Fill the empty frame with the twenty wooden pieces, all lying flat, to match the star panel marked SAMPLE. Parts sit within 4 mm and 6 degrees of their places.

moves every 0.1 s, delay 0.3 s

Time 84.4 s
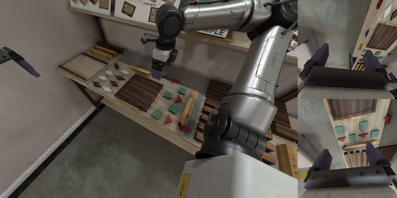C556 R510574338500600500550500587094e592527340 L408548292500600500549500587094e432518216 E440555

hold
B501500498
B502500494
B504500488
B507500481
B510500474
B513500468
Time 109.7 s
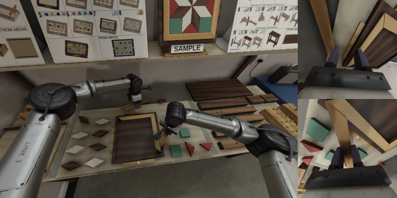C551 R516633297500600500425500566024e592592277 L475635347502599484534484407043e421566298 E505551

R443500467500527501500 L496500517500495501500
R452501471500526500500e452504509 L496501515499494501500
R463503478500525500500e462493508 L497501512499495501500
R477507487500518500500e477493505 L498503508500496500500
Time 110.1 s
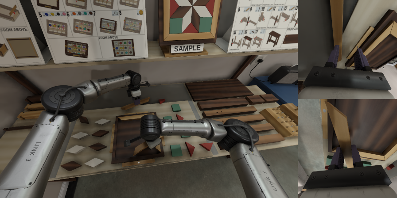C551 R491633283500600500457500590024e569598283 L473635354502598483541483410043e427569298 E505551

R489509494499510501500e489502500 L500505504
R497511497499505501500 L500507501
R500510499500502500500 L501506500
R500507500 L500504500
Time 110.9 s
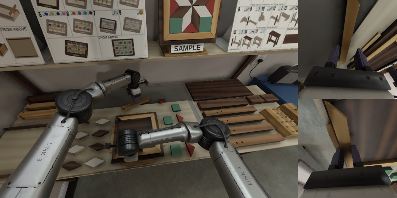C551 R477639274500600500488500599024e557599284 L472638359503598482547483414043e431573299 E505551

hold
hold
R499501501498499501500 L500502500
R499502501497499501500 L500505500
R500504501497500502500 L501506501
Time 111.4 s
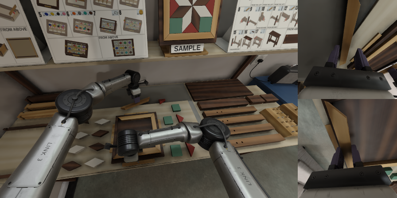C551 R477639274500600500488500599024e558599284 L472638359503598482548483414043e431573299 E505551

R500504501499500503500 L501506501
R501505501500500504500 L501506501500499500500
R501505500500500504500 L501506500
R501504499499500503500 L501506500
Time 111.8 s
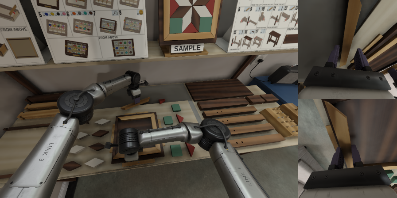C551 R477640275498600497487503599024e558600284 L472640359503598482548483414043e432574299 E505551

R502502499 L501506501
R502502500500500500500 L500506501
R501503500501500498500 L500506499
R500504500501500496500 L500506499
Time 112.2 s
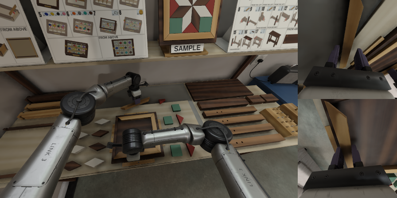C551 R477642275493600496487503599024e561602283 L472643359503598482548483414043e433576299 E505551

R500504500500500496500 L500506499e503500501
R500504500500500496500 L500505499
R500505499500500497500 L500505499
R500504499501500498500 L500506499
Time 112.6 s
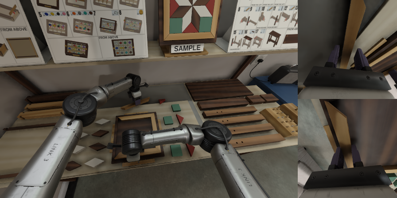C551 R477643275496600497487503599024e561602283 L472645359503598482548483414043e433578298 E505551

R500503499500500498500 L501506499
L501504499
hold
hold
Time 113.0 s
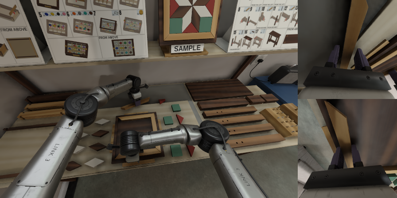C551 R477645274500600498488503599024e558602283 L473648359503598482548483414043e434578298 E505551

R500500500500499500510 L500501500499500501472
R500500500500499500509
L500500499500500500500
R500500499500500500500 L500500499
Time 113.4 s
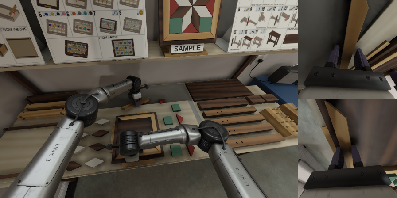C551 R477645274501600497487503599024e558602283 L473649359502598482548483414043e434579298 E505551

hold
hold
hold
hold
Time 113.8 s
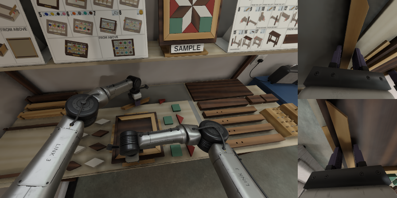C551 R477645274501600497487503599033e558602283 L473649358502598482548483414025e434579298 E505551

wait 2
R500496500 L500496500
R502492500500500500539 L500490500500499500500
R507484501 L499479498501497500500
R515479502500501500500 L497471494501493500500
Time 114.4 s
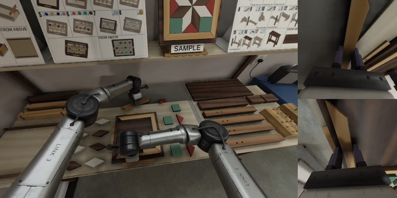C551 R477645274501600497487503599033e558602283 L473648358502598482548483414024e434579298 E505551

R528481503501501500500 L493473482502485501500
R539489504501501500500 L489481468503477501500e452465494
R546496503500501500500 L484491454504473501500e445463488
R548498504500501500500 L481497445503472501500
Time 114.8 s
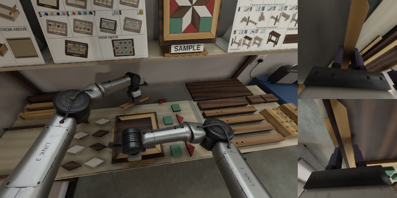C551 R484637275501600498488502599040e564598284 L471639355504599484558485420024e425570298 E505551

R551499505500501500500 L478500439503471502500
R554500505501501500500 L476500434502470503500e451480478
R555501504501502500500 L476500432502469503500e452488476
R554501504 L476501432502469503500e455499476
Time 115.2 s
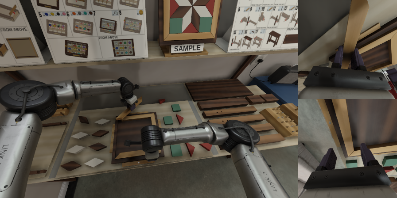C551 R503636277500600499489501599072e585596279 L464636334506600493585491448024e403556292 E505551

R547501504 L479501441502469504500e463501479
R538501503500501500500 L483501453501471504500e473505484
R525502503 L488503469501477504500e482508490
R514504502 L493505483500486503500e491511496
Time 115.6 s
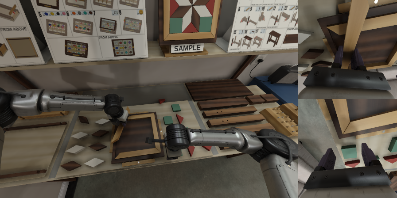C551 R525636279500600499491501600072e606593268 L455636307504600499599496489024e384553282 E505551

R505506501 L496507493500493501500
R501507501 L499506499
R500506500 L500506500
R500503500
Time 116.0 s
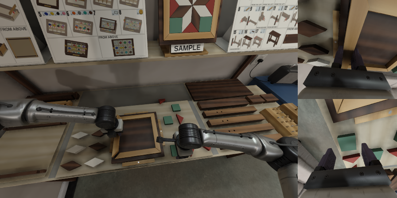C551 R532638279500600500492500600072e612593263 L451637298500600500599500511024e380556280 E505551

R500501500 L500501500
hold
hold
hold
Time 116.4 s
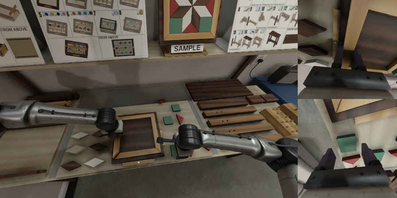C551 R532640279500600500492500600072e613594263 L451640298500600500599500513024e380558280 E505551

hold
R500501500 L501501502499500500500
R500503500501501500500 L501502503498500500500
R500504500 L502503503498500500500
R500504500 L501504502497500500500
R500503500 L500506501496500500500
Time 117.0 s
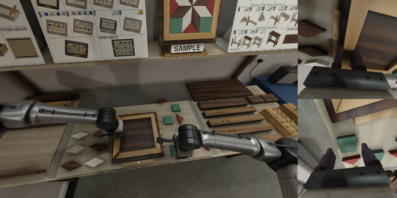C551 R532640279500600500492500600072e612594262 L452640299500600499599500512024e380558280 E505551

R500503500 L499507500496500500500
R500504500 L500508499495500499500
R500504500 L499506500
R500504500500501500500 L498505502
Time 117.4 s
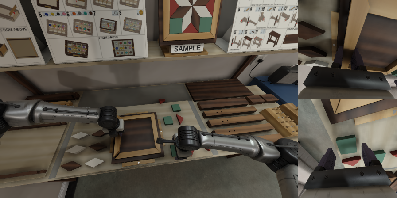C551 R532642279500600500493500600072e612595262 L452642300500600496599500512024e381560281 E505551

R501504499 L498505502
R501505499 L499506500500500501500
R500505500 L499507499501500501500
R500504500 L499507498502500501500
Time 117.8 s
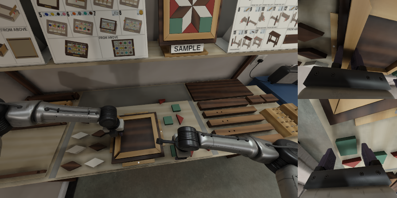C551 R532643279500600500494500600072e612596262 L452643300502600494599499512024e381561281 E505551

R500504500 L499507498501500501500
R500500500 L500500500500500500500
L500500500501500500500
hold
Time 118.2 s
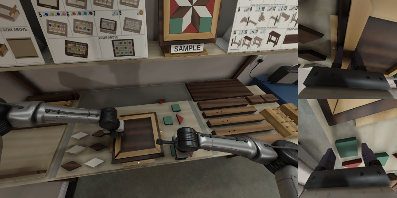C551 R532645279500600501494499600072e612597261 L452644300501600498599500512024e381561281 E505551

hold
hold
hold
R500501500 L500501501501499501500
R500503499499500500500
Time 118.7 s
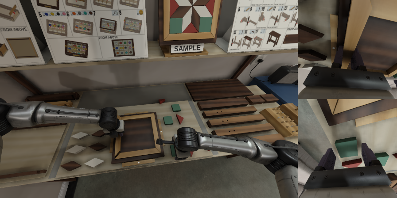C551 R532645279500600500494500600072e612597262 L452644300501600498599500512024e381561281 E505551

R500504499
R500503500
R500503500
R500503500
hold
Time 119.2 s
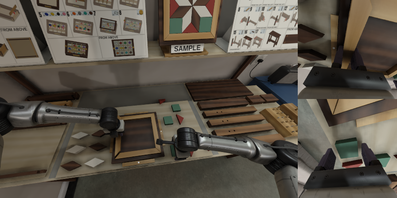C551 R532646279500600500494500600072e612598261 L452644300500600498599501513024e381561281 E505551

hold
R501500500500500500472
hold
hold
hold
